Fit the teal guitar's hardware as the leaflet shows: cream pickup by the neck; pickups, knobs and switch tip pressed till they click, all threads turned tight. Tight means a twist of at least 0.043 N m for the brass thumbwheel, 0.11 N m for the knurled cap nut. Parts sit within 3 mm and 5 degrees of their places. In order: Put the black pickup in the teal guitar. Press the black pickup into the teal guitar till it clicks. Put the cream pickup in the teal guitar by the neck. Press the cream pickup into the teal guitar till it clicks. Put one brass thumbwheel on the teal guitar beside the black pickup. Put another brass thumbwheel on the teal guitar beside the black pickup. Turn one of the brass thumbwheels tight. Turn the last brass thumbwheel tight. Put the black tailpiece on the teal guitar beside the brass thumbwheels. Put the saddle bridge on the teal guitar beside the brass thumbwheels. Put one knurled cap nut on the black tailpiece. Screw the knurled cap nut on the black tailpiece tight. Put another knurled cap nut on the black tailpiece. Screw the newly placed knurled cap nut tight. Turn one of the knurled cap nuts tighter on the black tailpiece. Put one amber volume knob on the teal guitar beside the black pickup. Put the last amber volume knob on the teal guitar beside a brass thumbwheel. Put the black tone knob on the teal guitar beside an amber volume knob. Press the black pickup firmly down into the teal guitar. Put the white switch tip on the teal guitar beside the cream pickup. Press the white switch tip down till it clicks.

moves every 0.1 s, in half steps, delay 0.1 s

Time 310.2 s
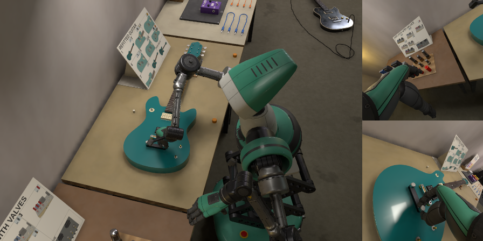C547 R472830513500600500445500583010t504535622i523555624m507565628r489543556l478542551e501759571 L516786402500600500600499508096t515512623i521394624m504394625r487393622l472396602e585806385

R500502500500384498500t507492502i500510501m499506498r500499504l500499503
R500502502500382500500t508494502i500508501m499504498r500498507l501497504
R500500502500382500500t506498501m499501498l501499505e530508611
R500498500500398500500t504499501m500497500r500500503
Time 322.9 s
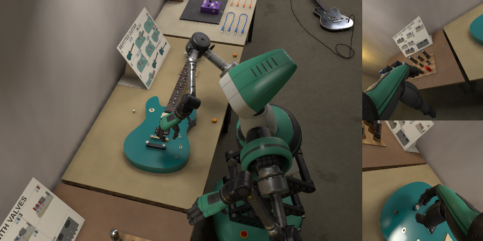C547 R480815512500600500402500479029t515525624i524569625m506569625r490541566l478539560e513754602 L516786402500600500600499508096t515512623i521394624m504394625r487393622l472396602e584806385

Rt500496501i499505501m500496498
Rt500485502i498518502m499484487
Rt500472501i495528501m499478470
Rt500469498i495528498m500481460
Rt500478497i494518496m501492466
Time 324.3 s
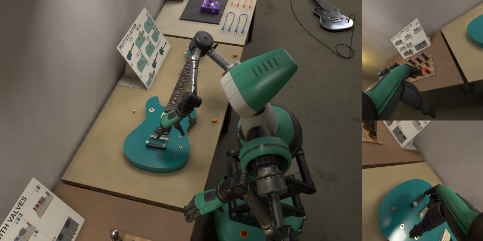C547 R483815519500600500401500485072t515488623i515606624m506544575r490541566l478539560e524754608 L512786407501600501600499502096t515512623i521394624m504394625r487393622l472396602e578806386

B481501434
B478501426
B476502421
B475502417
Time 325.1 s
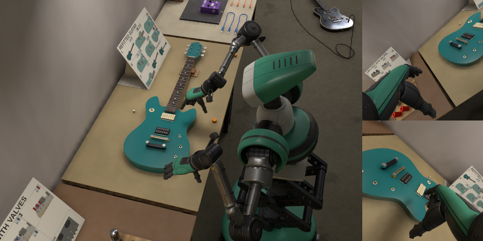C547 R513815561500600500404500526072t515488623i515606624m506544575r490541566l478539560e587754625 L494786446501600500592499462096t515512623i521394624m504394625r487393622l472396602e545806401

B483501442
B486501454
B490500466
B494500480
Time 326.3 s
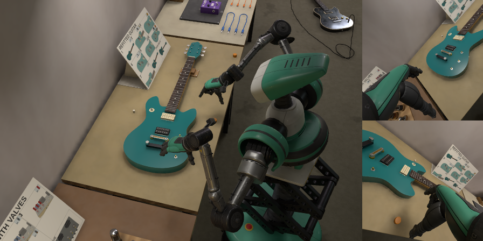C547 R530815574500600500410500543072t515488623i515606624m506544575r490541566l478539560e611754625 L492786464501600500584500446096t515512623i521394624m504394625r487393622l472396602e536806409

R505500494500466500500t501512501i500493501
R507500493500442498500t500515501i500489501
R509500491500426498500t500511500i500488501
R511502489500416498500t500510499i500487500e544536526
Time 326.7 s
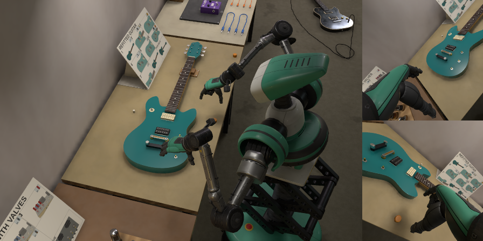C547 R531815573500600500403500523056t515500625i515597625m506544575r490541566l478539560e615757628 L492786464501600500584500446096t515512623i521394624m504394625r487393622l472396602e536806409

R511502489498410500500t500512500i500487500e534540521
R511500487498408500500t500513500i500489500e520542518
R511504487498408500500t500511500i500488500e501542512
R511528487498410498500t500505500i500493500m500500499l501500499e481546508
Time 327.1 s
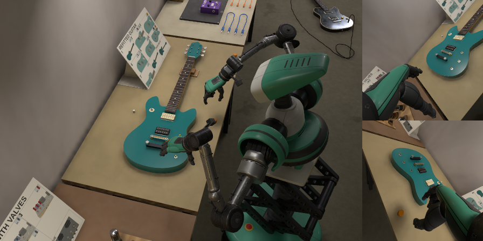C547 R533815570500600501410500456031t515516625i515580625m506544575r490541566l478539560e621767633 L492786464501600500584500446096t515512623i521394624m504394625r487393622l472396602e536806409

R509552489498416498500t500498500i500499500l501500500e469550505
R507578493498442498500t500502500i500498500e473552506
R502584496500472500500t501508499i501490499l500501499e486538505
R502574498500492500500t500501500i500498500m500500501l500501500
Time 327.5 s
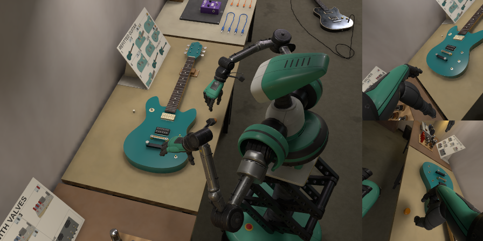C547 R534824568500600500439500420027t515518625i515575625m506544574r490541566l479539560e617774634 L491786464501600500584500446096t515512623i521394624m504394625r487393622l472396602e536806409

R502548498t500505499i500495499m500500501
R502526500t499498500i499503500
R502512500
hold
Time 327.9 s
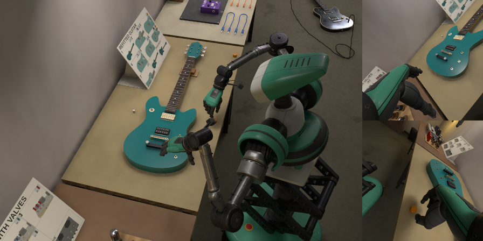C547 R534835568500600500442500418019t515523624i516570625m506543574r490541566l479540560e616779634 L492786464501600500584500446096t515512623i521394624m504394625r487393622l472396602e536806409

hold
R500500500
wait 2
R500506498
R501516494
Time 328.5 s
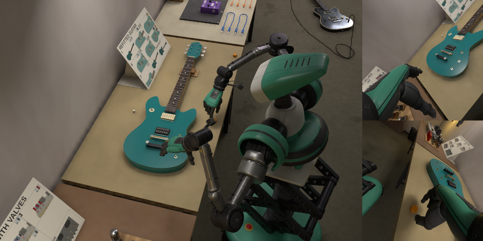C547 R534836568500600500442500418022t515521624i515572625m506543575r490541566l479540560e616779634 L492786464501600500584499446096t515512623i521394624m504394625r487393622l472396602e536806409

R501528492
R499534494
R498536496
R500534498
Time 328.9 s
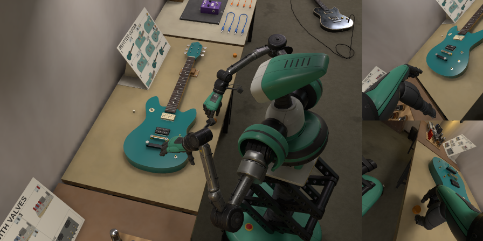C547 R534841567500600500442500418022t515521624i515572625m506543575r490541566l479540560e615781634 L492786464501600500584499446096t515512623i521394624m504394625r487393622l472396602e536806409

R502526498
R502518500e498500500
hold
R502510502i500502501
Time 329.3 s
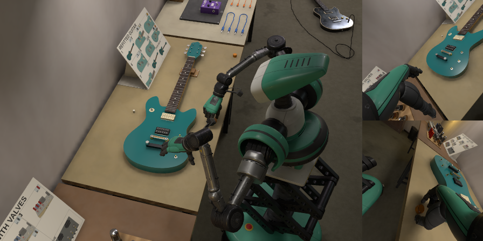C547 R534845566500600499442499419022t515521624i515571625m506543575r490541566l479540560e614783634 L492786464501600500584500446096t515512623i521394624m504394625r487393622l472396602e536806409

hold
hold
R502502502
R504494502t500502501i499499501
Rt500504500i500496500
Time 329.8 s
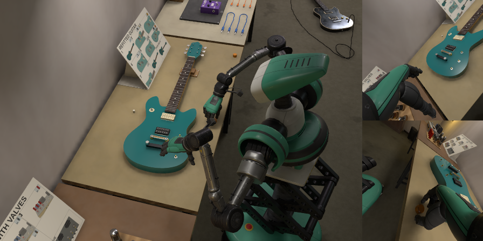C547 R534845567500600499442499418022t515521624i515572625m506543575r490541566l479540560e614782634 L492786464501600500584500446096t515512623i521394624m504394625r487393622l472396602e535806409

R502494500t500505500i500494500
Rt500505500i500493500
Rt500504500i500494500
Rt500504500i500493500
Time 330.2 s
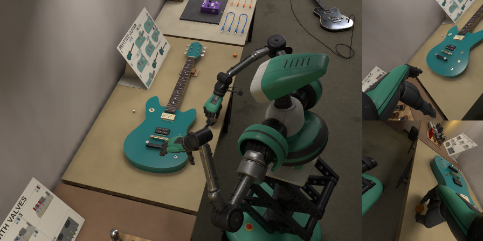C547 R535844567500600500442500418015t515526624i515567626m506543574r490541566l479540560e615782634 L492786464501600500584500446096t515512623i521394624m504394625r487393622l472396602e535806409

Rt500505500i501493500
Rt500501499i500497499
Rt500506498i501494497m500500499r500500499l500500499
Rt501510497i501491496m500500497r500500497l500500497
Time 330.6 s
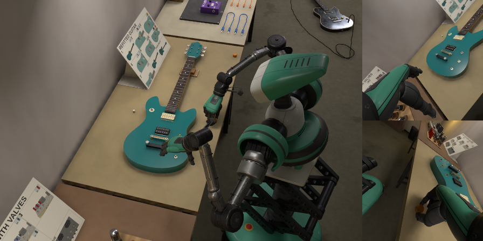C547 R535844567500600500442500418011t515527625i515562626m506544575r490541566l479540560e614782634 L492786464501600500584500446096t515512623i521394624m504394625r487393622l472396602e535806409

Ri501492498
Rt501509498m500500497r500500497l501500497
Rm500500497r500500497
Rm500500497l501501498
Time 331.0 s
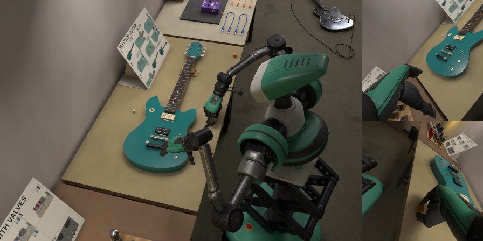C547 R535844567500600500442500418010t515528624i515562625m506544572r490541562l479540556e614782634 L492786464501600500584499446096t515512623i521394624m504394625r487393622l472396602e535806409

Rm500500497r500500497l500500498
hold
R500488500m500500497r500501497l500500498
R500464500
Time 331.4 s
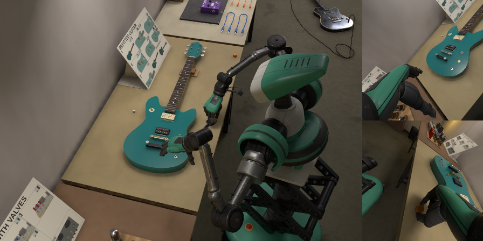C547 R535844567500600500442500418010t515528624i515561626m506544568r490540559l479540554e614782634 L492786464501600500584499446096t515512623i521394624m504394625r487393622l472396602e535806409

R500432500m500500497l500501498
R498402498m500500497r499501499e506462497
R485390489500506500500e491448489
R462390471500516500500
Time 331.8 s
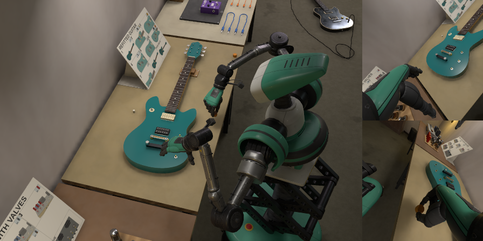C547 R534830567500600500442500419010t515528624i515561626m506544564r490542557l478541552e616778634 L492786464501600500584499446096t515512623i521394624m504394625r487393622l472396602e535806409

R436416448500530500500m500501499r500501499l500501499
R412450430500540500500
R399482421500546500500e403440435
R395496416500548502500
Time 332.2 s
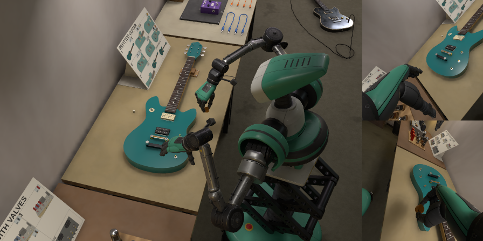C547 R521815556501600500426501433010t515528624i515561626m507545563r490543556l478542551e605767628 L492786464501600500584499446096t515512623i521394624m504394625r487393622l472396602e536806409

R395500416502550504500
R395504416502550504500
R404516425500546504500e419472396
R423534439500536504500
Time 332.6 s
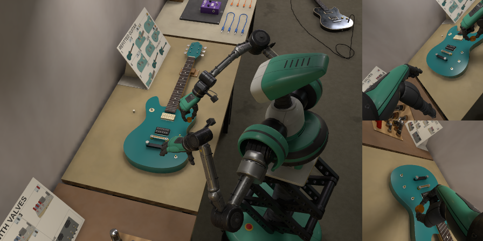C547 R498816538502600500407502464010t515528624i515561626m507545563r490543556l478542551e580756605 L492786464501600500584499446096t515512623i521394624m504394625r487393622l472396602e536806409

R451544462500524504500
R477548484
R494534499
R500520502
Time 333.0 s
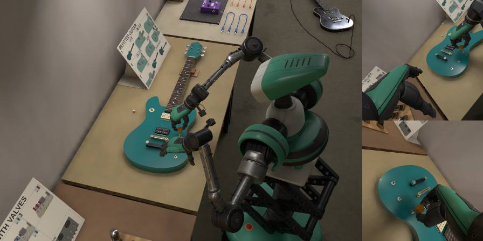C547 R491824533501600500403501475010t515528624i515561626m507545563r490543556l478542551e574758597 L491786464501600500584499446096t515512623i521394624m504394625r487393622l472396602e536806409

R502508500
hold
hold
hold
hold
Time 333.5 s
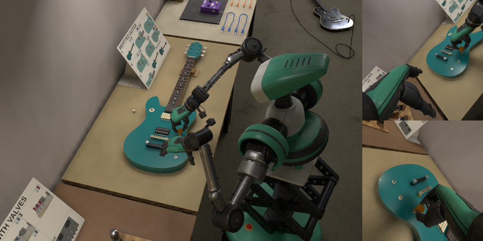C547 R491825533500600500403500474010t515528624i515561626m507545563r490543556l478542551e574758597 L492786464501600500584499446096t515512623i521394624m504394625r487393622l472396602e536806409

hold
R498504500
R498508500
R498514500
R500516500
R500516500
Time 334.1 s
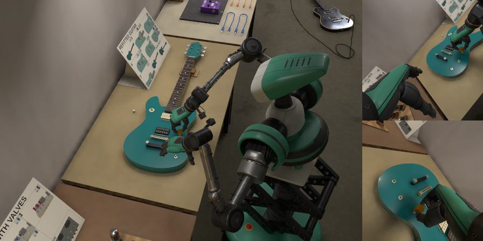C547 R491827533500600500403500474010t515528624i515561626m507545563r490543556l478542551e574759597 L492786464501600500584499446096t515512623i521394624m504394625r487393622l472396602e536806409

R500510500
R500504500
hold
Rt502508498
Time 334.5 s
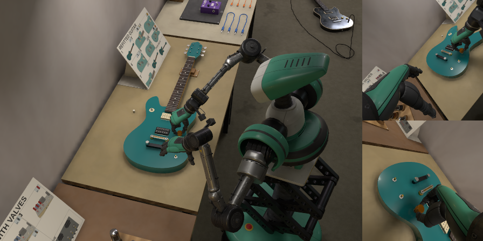C547 R491829533500600500403500474010t515528624i515561626m507545563r490543556l478542551e573760597 L492786464501600500584499446096t515512623i521394624m504394625r487393622l472396602e536806409

R500500500
hold
hold
hold
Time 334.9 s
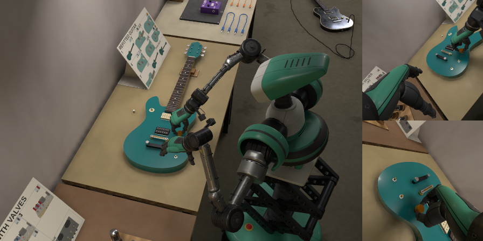C547 R491830533500600500403500474010t516528624i515562626m507545563r490543556l478542551e573760597 L492786464501600500584499446096t515512623i521394624m504394625r487393622l472396602e536806409

R502502500
R502504500e502494498
R502506500
R500504500
R502504498
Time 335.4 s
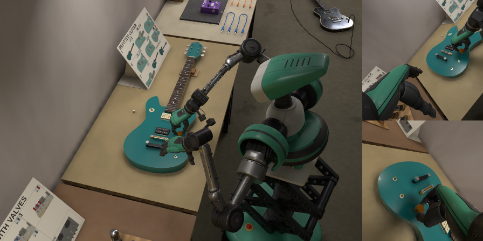C547 R491831533500600500403500475010t516528624i515562626m507545563r490543556l478542551e573760597 L492786464501600500584499446096t515512623i521394624m504394625r487393622l472396602e536806409

hold
hold
R500500498
R498500500
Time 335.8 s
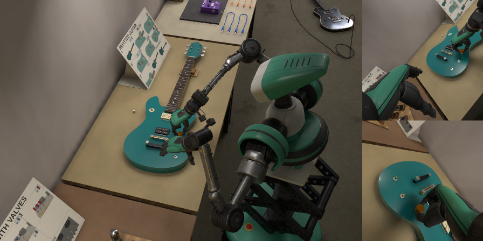C547 R491831533500600500403500475010t516529624i515562626m507545563r490543556l478542551e573760597 L492786464501600500584499446096t515512623i521394624m504394625r487393622l472396602e536806409

hold
R498500502
R500500502
hold
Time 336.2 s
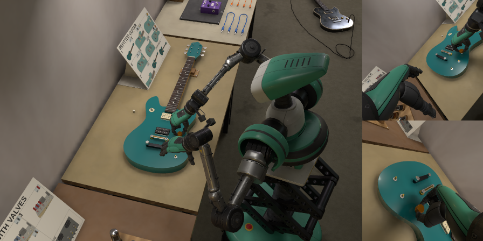C547 R491831533500600500403500474010t516529624i515562626m507545563r490543556l478542551e573760597 L492786464501600500584499446096t515512623i521394624m504394625r487393622l472396602e536806409

R502502502
hold
R504500500
R504500498
